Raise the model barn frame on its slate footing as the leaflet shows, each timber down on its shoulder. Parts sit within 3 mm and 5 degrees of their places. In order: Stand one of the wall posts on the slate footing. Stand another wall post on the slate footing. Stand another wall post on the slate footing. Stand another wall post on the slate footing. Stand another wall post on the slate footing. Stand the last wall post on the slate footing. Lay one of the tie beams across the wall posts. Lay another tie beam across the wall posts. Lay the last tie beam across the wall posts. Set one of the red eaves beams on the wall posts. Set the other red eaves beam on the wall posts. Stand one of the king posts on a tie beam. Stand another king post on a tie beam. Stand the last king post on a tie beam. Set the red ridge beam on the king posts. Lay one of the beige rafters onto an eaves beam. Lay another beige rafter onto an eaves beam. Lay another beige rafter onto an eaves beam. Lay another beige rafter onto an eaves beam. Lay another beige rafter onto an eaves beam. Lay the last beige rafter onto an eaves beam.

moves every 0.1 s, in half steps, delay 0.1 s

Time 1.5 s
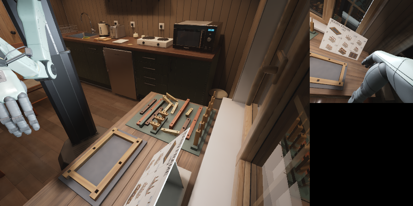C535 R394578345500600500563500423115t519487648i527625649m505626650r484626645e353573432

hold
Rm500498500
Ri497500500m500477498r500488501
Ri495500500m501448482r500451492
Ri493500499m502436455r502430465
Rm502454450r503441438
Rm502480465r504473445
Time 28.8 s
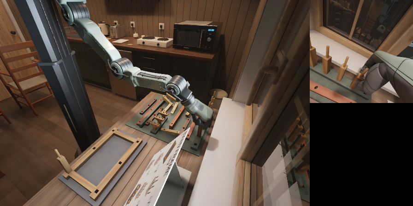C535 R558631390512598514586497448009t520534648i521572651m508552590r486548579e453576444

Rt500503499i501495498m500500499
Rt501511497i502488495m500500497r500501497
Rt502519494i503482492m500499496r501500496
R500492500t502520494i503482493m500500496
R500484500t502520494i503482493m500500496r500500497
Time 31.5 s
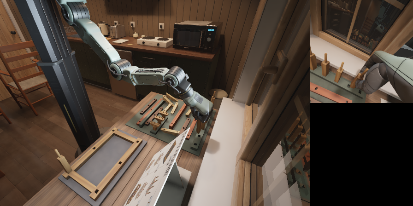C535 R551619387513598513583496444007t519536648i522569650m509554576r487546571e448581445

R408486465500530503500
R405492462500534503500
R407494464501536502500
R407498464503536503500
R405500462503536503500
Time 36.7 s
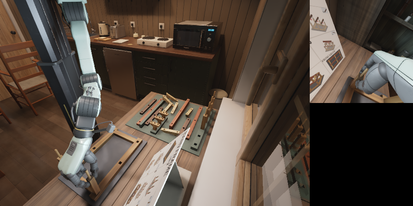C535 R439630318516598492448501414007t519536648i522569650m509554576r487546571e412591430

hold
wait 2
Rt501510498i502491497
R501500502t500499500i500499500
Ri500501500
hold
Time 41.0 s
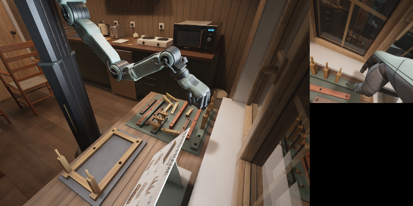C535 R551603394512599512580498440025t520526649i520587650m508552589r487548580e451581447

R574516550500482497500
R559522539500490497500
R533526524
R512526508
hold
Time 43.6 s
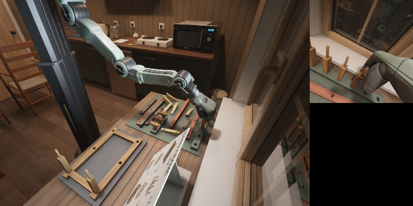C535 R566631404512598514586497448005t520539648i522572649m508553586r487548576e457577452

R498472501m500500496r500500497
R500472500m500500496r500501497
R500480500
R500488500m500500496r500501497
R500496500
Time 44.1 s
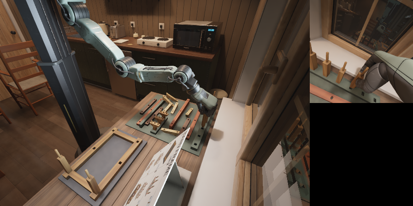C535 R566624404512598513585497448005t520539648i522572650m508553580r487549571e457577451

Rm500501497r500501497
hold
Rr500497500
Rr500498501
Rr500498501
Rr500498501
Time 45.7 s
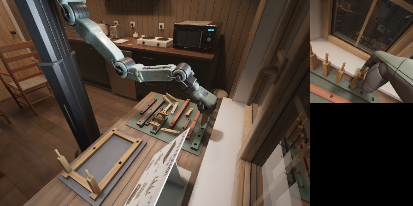C535 R563620403512598513585496447005t520539648i522572650m508554576r487545570e454581452

R409480480500522500500
R403486477501530502500
R398492479500534503500
R396494475500536503500
R393498475503536503500
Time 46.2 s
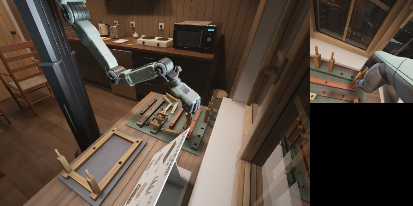C535 R537616397516598509568496427005t520539648i522572650m508554576r487545570e438596457

R394498477503536503500
R394500477500538503500
R394500477500538503500
R394500477500536503500
R396498475500536503500
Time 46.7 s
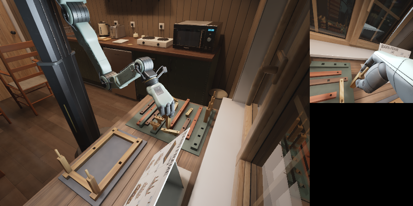C535 R509615391518598504539497408005t520539648i522572650m508554576r487545570e424605462

R394498474501538502500
R393500475501538502500
R394500477501538504500
R396500475501538504500
R396500475501536502500
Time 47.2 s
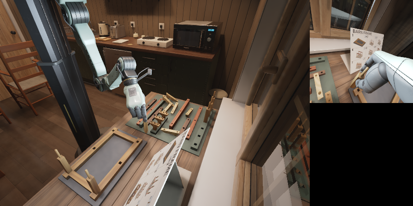C535 R480615384518598499505498400005t520539648i522572650m508554576r487545570e413609466

R396498475501536502500
R394498477500538503500
R396498475500538503500
R396502475500538503500
R396502475500536503500
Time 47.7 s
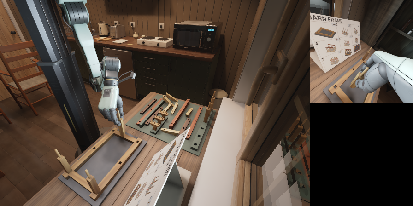C535 R451614378517598493471498404005t520539648i522572650m508554576r487545570e405611468

R396504475500534503500
R396510475501532502500
R407518479501522502500
R425526482500512503500
R454530489500506503500
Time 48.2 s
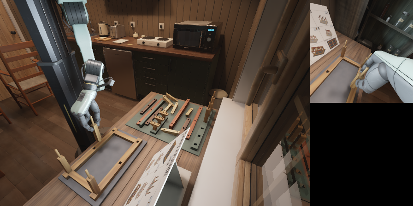C535 R424617372514598490447499415005t520539648i522572650m508554576r487545570e399612469

R483528496
R500516500
R501506502
R500502500
hold
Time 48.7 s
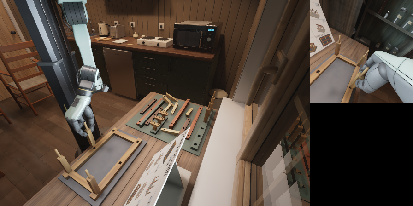C535 R420622371513599490446498416005t520539648i522572650m508554576r487545570e397613471

hold
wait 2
R500502500
R500506500
R500510500
R500510497
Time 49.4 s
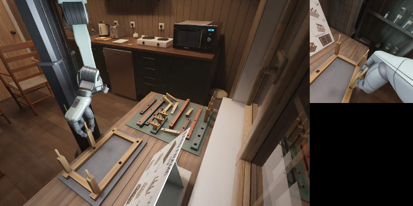C535 R420624370513599490446498416005t520539648i522572650m508554576r487545570e397613472

R500510497
R500510500
R501512502
R500512500
R500510500
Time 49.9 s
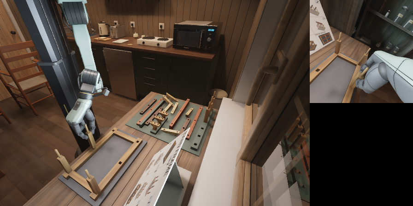C535 R420627370513599490446498416005t520539648i522572650m508554576r487545570e396613473

R500510500
R500510500
R500510500
R500510500
R500510500
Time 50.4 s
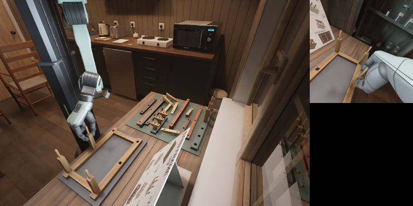C535 R420629370513599490446498416005t520539648i522572650m508554576r487545570e396614474

R498506501
R500506503
R501506502500500500500
hold
Rt502513496i502487496
R500504500t500504499i500496499
Rt500499500i500501500
hold
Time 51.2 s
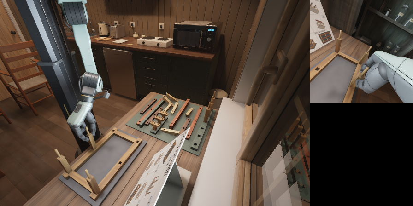C535 R420630370513599489445498416006t520538648i522572650m508554576r487545570e396614475

Rt500499500i500501500
hold
Rt500497500i499503500
Rt500492500i498508500m500500502r500501503
R500498500t500489500i498512500m500500505r500501505
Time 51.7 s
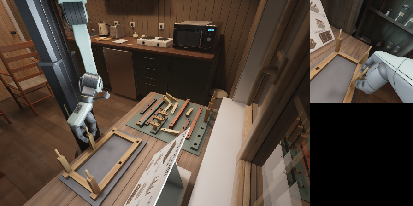C535 R420630370513599489445498416011t519535648i522576650m508554576r487545571e396614475

R500490500t500492500m500499505r500502507
R500478500m500499508
R500464500m500499508r500502504
R500448500m500500503
R503426500m500500503
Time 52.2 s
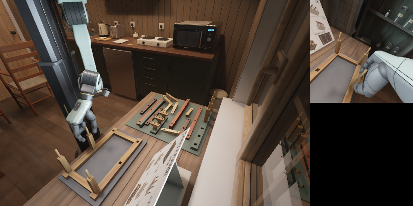C535 R420626370513599489445498416025t519526648i520587650m508552586r487548578e396613473

R510410502500498500500m500500503
R535412510501494502500m500500503
R564426520501486502500
R587448526501478502500
R598468530503470503500
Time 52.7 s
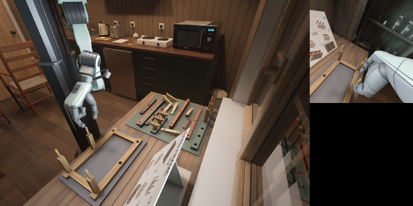C535 R427605372513599490450498414025t519526648i520587650m508552589r487548579e404610462

R602482531503466503500
R605490532503466503500
R605496532501466502500
R604500533501466502500
R604502533501466502500
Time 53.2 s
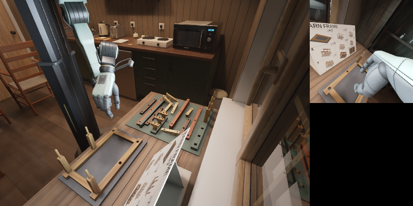C535 R458599382512599495481497402025t519526648i520587650m508552589r487548579e416606460

R605502532501464502500
R605502532500464503500
R605502532500466503500
R605502532500466500500
R604504533500466500500
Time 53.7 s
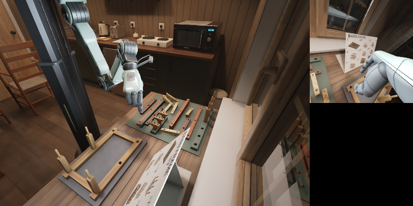C535 R487600391508600499514498401025t519526648i520587650m508552589r487548579e427603461

R604502533498466501500
R605502532498466501500
R605504532498466501500
R605502532498466501500
R605502534497466500500
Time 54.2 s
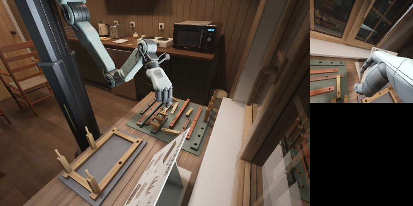C535 R516601400505600500545498411025t519526648i520587650m508552589r487548579e439596461

R604502533499466498500
R605502532497466500500
R605502532497464500500
R604504533497464500500
R604506533497466500500
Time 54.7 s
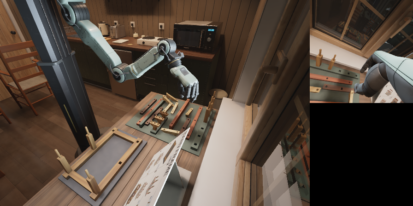C535 R542601408503600500569498428025t519526648i520587650m508552589r487548579e450589461

R605508532499470498500
R601512530499474498500
R590518526499482498500
R573524522497490497500
R543526514499496496500
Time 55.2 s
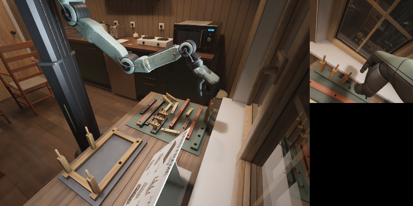C535 R569604417501600499586499448025t519526648i520587650m508552589r487548579e465574461

R514526504
R500516497
hold
hold
R500502500
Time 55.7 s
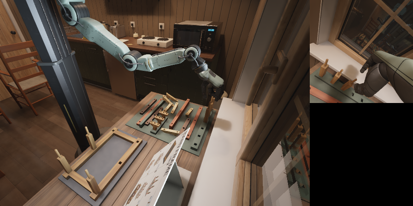C535 R575609419503600498586497450025t519526648i520587650m508552589r487548579e467572461

hold
hold
R500502500t500499500
R500520500500502500500t500503500i500497500
R500540500500504500500t500504500i500495500
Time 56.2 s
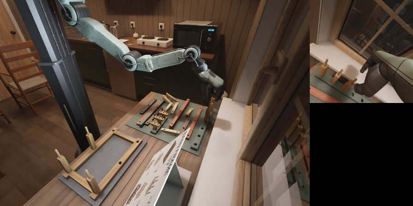C535 R575611419503600499586497449025t519526648i520586650m508552589r487548579e466572462

R500556500
R502562499t500503500i500495500
R500564500t500503500i500495500
R500558500i500495500
R498544501t500503500i501495500
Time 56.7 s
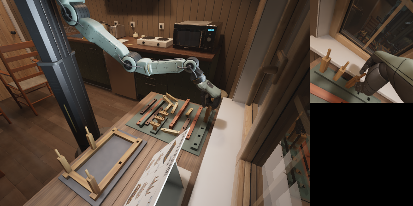C535 R575627419502600499586497448015t519531648i520579650m508552589r487548579e465574462

R498528501t500503500i501495500
R500514500t500503500i501495500
R500504500t500503500i500495500
Rt500503500i500495500
Rt500504500i500495500
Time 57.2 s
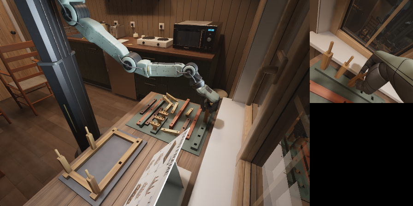C535 R575631419503600498586497448009t520535648i521572650m508552589r487548579e465574462

Rt500502500i500496499
R500498500t501510497i502490496m500500497r500500498
R500494500t502517495i503483493m500499496r500500496
R500484500t502520494i503482493m500500496
R500476500t502520494i503481493m500500496r500500496
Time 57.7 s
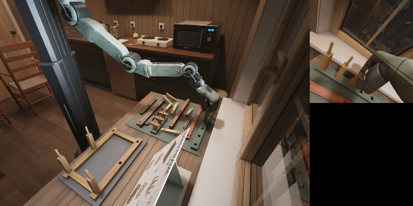C535 R575630419503600498585497448006t520536648i522570650m508552586r487548576e465575462

R500472500m500500496r500500497
R500472500m500500496r500500497
R500478500m500500496r500501497
R500488500
Rm500500496r500501497
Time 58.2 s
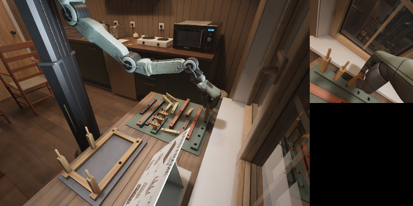C535 R575624419503600498585497448006t519536648i522569650m508553580r487549571e465574462

hold
Rm500501497r500501497
Rr500497500
Rr500498500
Rr500498501
Rr500498501
hold
Rr500498501
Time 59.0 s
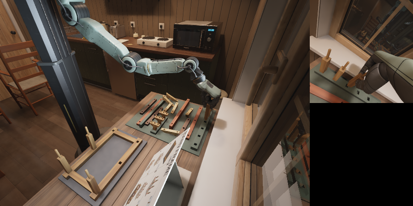C535 R575624419503600498586497448006t519536648i522570650m508554576r487545570e465574462

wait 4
R497484500
R492468499
R471454496
R447448493
R427456488501502502500
